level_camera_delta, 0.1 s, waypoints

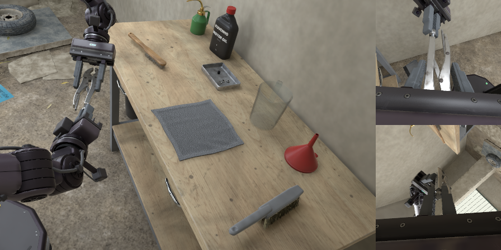R -159 536 566, -1 11 99, -65 75 -9, 10. L -179 532 664, -1 53 -85, -100 0 2, 45. Camera 1600, 12 68 72, 99 -17 0

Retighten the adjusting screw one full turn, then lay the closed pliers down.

R498501500500504547490 L500499501500500499493
